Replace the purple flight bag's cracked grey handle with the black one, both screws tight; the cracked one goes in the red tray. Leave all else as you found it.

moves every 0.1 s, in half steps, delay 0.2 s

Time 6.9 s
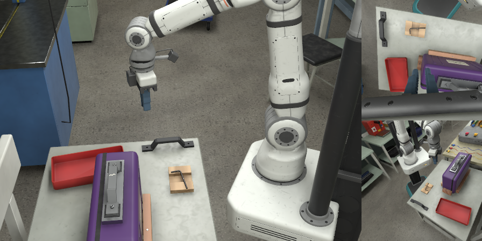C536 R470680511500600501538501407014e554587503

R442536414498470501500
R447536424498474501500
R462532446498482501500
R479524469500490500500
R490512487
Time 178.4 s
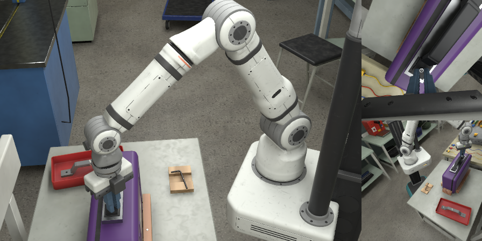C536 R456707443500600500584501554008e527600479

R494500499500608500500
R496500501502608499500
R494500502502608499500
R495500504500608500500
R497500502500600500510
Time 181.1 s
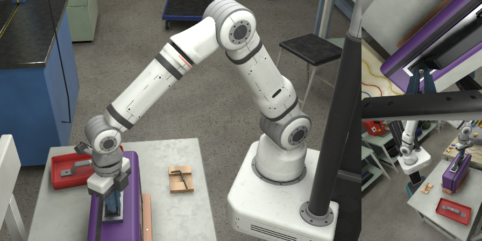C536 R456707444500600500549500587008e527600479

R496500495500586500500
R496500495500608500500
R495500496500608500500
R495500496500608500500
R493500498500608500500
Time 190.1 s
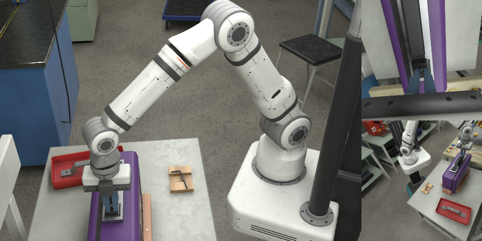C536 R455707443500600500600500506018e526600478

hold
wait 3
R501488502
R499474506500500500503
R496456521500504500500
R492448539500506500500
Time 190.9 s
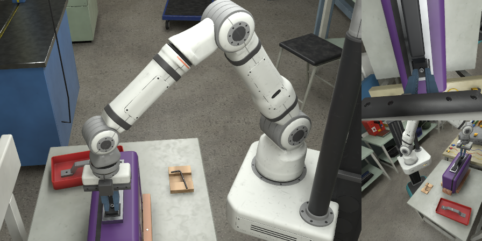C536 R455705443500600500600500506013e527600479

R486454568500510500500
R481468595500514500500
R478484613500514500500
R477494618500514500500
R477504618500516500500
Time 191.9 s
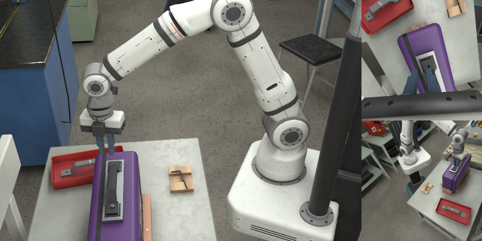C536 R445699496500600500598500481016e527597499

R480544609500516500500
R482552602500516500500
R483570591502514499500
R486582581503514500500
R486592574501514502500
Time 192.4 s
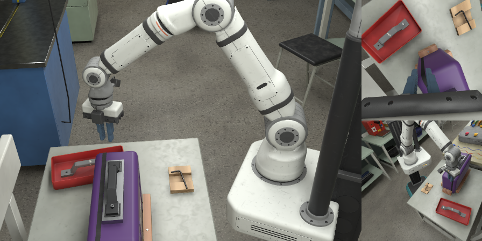C536 R441711520500600499595500469016e518603510

R486594574501516502500
R486594574500516500500
R486594571500516500500
R488596570501514502500
R488596567501514502500
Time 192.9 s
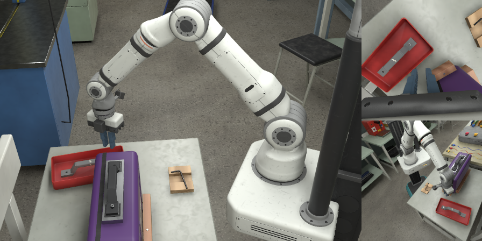C536 R437735539500600499590499457016e504616521

R490588553500512500500
R493576538500508500500
R497552520
R499530506
R500512500
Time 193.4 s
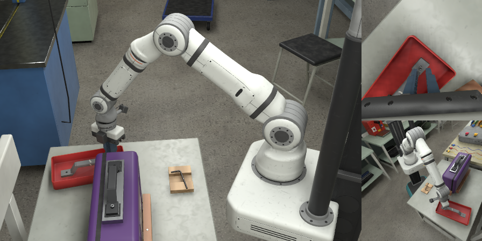C536 R435757551500600499586500449016e495630530

hold
hold
hold
R500504500
R500510500
R500514500
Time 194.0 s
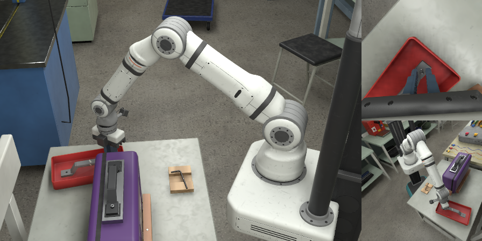C536 R435758551500600500586500449016e494632531

R500514500503500500500
R500512500
R502510499
R500506500
hold
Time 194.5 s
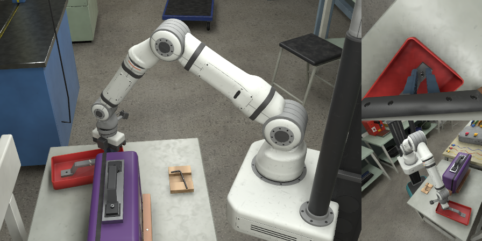C536 R435761551500600501586501449016e493634531

hold
R500498500500500500483
hold
hold
hold
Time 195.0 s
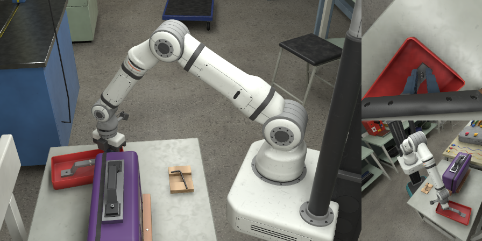C536 R435762551500600501586501449010e492634531

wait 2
R502496499
R502490499
R500476500
R499460498
R501438492500492500500
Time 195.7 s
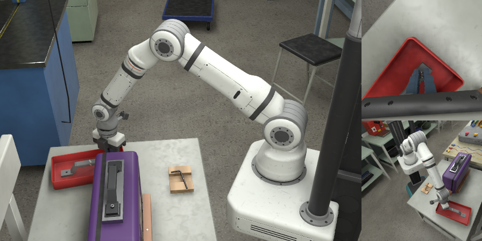C536 R435761551500600501586501449009e493632530

R505418481500482500500
R509408463500464500500
R513406448499448498500
R514408436499434498500
R517410429499428498500
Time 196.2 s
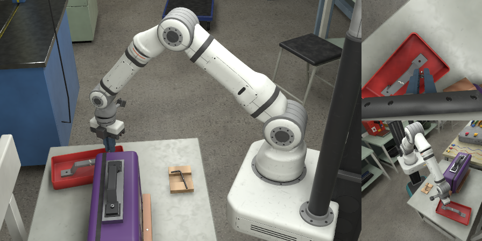C536 R436742546499600501594501466009e502619524

R517412427500424500500
R516412425500424500500
R516412425499424498500
R516412425499426498500
R519418423499426498500
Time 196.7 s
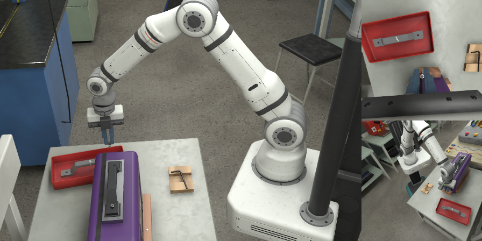C536 R440719527499600501595500530009e515605512

R521424419499424498500
R521440409499424498500
R521456401500424500500
R523472397500426500500
R524484399499432498500
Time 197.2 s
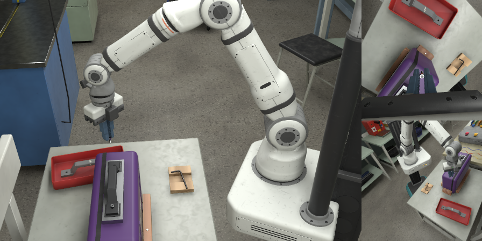C536 R445700506500600501556499583009e527597502

R520500417497444500500
R514514439497460500500
R509520468498478501500
R503518488500492500500
R500512500
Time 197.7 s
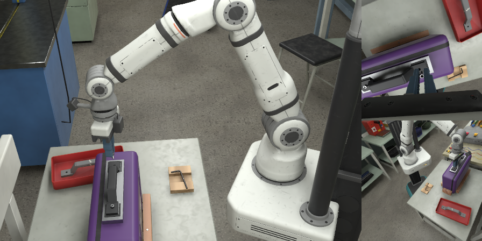C536 R450699485500600500509500600009e530596495

R498504501
hold
hold
R501504502
R501508504
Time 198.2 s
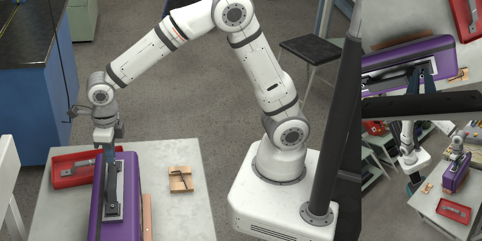C536 R450701484500600501508499600009e529596495

R501506504497500500500
hold
R500500500500500500500
hold
hold
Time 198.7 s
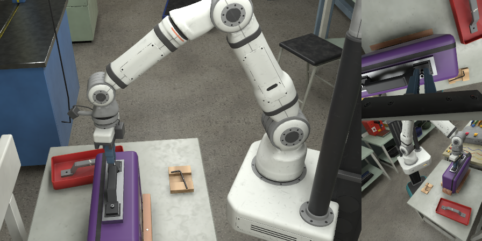C536 R450702485500600499508501600009e528596496

hold
R500502500
R500506500500498500500
R500508500
R500508500
R500508500
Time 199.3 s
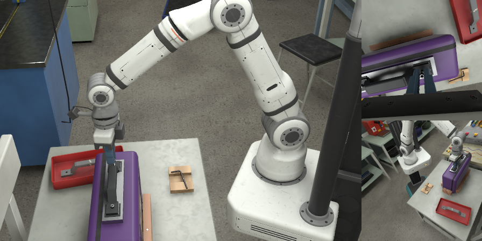C536 R450703485500600500507500600009e528596495

R500508500
R500510500
R502510499
R502508499
R500500500
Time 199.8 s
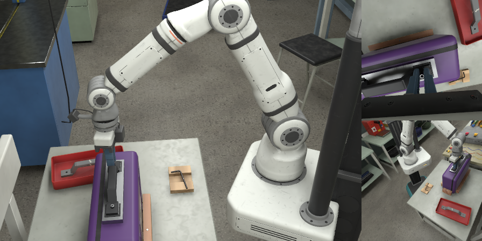C536 R450706485500600500507500600009e527597495

hold
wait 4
R502502503500548500500
R502504506500594500500
R505504506500616500500
R505504506500618500500
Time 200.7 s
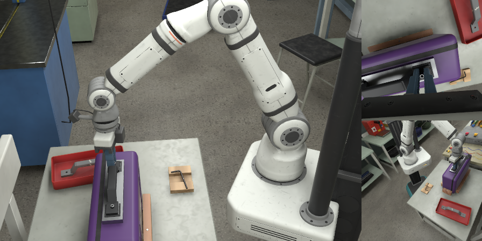C536 R450706485500600500528500596009e527597496

R506504505500620500500
R508504504502620499500
R510504503500620497500
R508504501500620497500
R510504500499620498500
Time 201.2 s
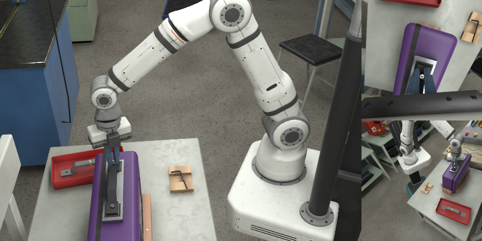C536 R451706486499600500599501514009e528596496

R509504498500618500500
R508504497500618497500
R508504497500620497500
R506504495499620498500
R505504494499612498510
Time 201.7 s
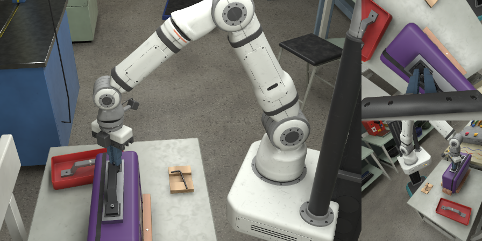C536 R452706486499600500561500421009e529596496

R505504496500572497504
R503504498500522497500
R501504502500460500500
R498500504500412500500
R496500505500386500500
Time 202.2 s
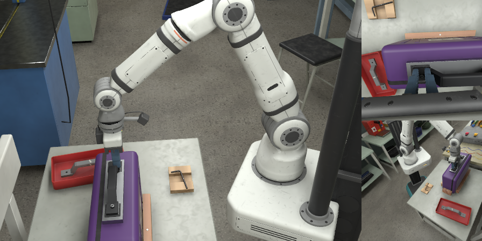C536 R453706485500600500517500401012e529596496

R496500505500380500500
R494500505500382500500
R495500504500382500500
R494500502500382500500
R493498500500382500500
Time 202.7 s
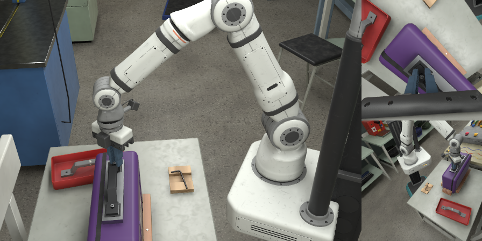C536 R452706486500600500592500461013e528596496

R493498498500382500500
R495500496498382501500
R495500496498380501500
R495500496500380500500
R496500495501382502500
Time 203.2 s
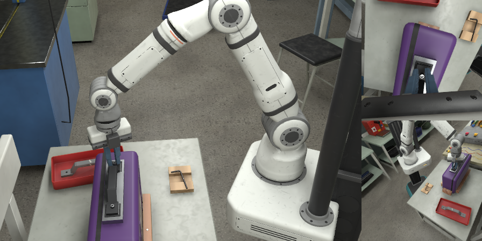C536 R450706486500600500573500569013e527597496

R498500494500390500487
R499498496500428500500
hold
R500500500498496501500
R500500500498508501500
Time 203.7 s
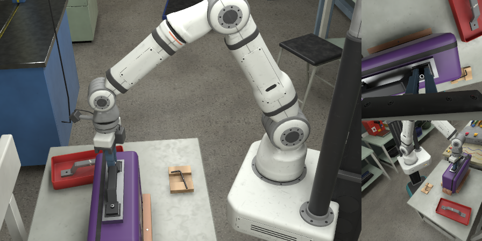C536 R450706485500600500507500600009e527597495

R501500502500546500500
R501500504500590500500
R504500505500614500500
R505500506500618500500
R506500505500618500500
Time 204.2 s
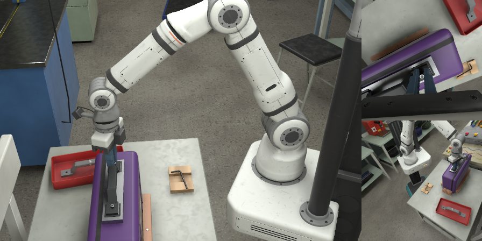C536 R450706485499600500547501588009e527597496

R508500504502618499500
R507500502500618497500
R508500501499618498500
R507500500500618500500
R509500498502618499500
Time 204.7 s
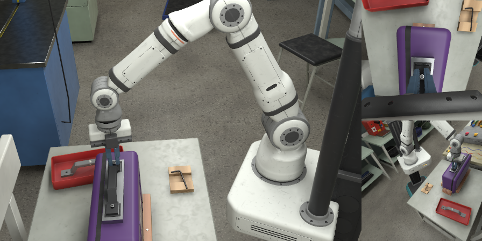C536 R451706486500600500600500503009e528596496

R508500497500618500500
R506500495499618498500
R504500495499618498500
R502500493500612500510
R501500494500572500504
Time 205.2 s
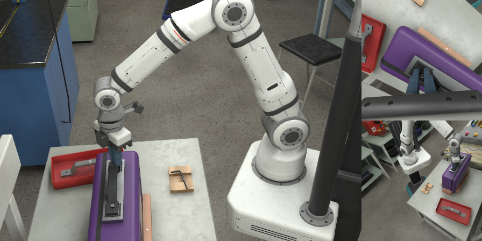C536 R453706486500600500552500415009e529596496

R500500497
R500500500499504498500
hold
R500500500500500500500
hold
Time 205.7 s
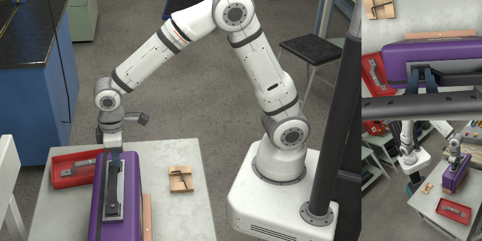C536 R453706485500600500512500401013e529596496

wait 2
R498500501500454500500
R498500504500406500500
R499500506500384500500
R496500505500382500500
R494500505500382500500
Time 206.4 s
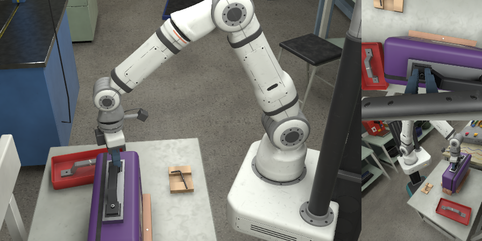C536 R453706485500600500552500414013e529596496

R492500503500382500500
R494500502498382501500
R496500501498382501500
R494500499500382500500
R493500498501382502500
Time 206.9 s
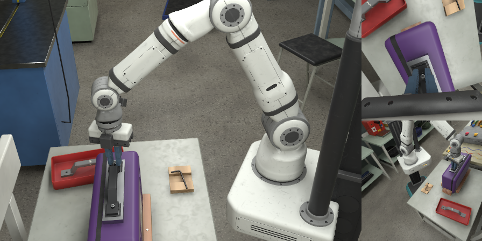C536 R451706486500600499599500512013e528596496

R495500496500380500500
R496498495500380500500
R497498492500382500500
R497500492498390501487
R499500496498428501500
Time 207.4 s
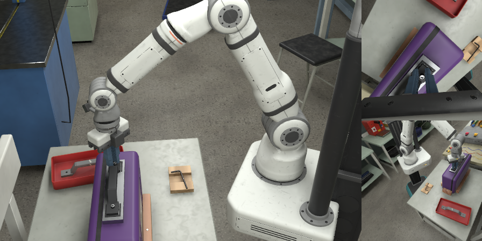C536 R450706485500600500548500588013e527597495

hold
hold
hold
hold
R500500500500508500500
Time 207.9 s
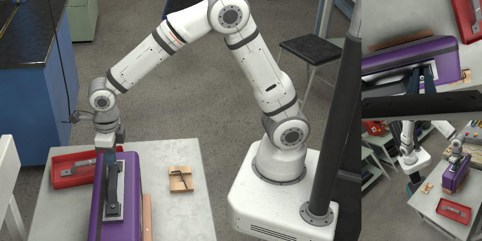C536 R450706485499600500508500600008e527597495

R501500502500546500500
R504500505500588500500
R504500505500612500500
R504500505500618497500
R505500504499620498500
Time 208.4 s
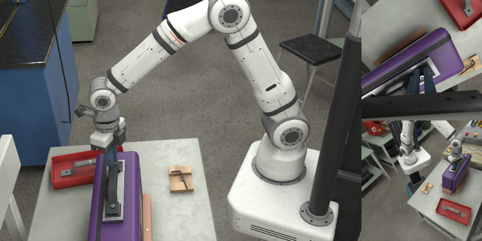C536 R450706486499600500556501583008e527597496

R505500504500620500500
R506500501500618500500
R506500501500618500500
R506500498500618500500
R506500498500618500500
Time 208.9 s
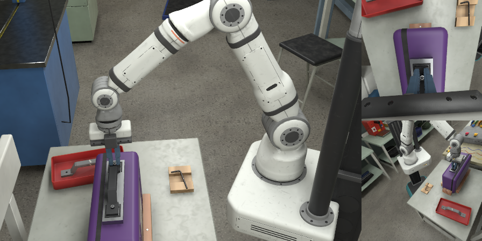C536 R452706486499600500600501492008e528596496

R505500496499618498500
R504500495499618498500
R504500495500618500500
R502500496502612499510
R500500497500572500504
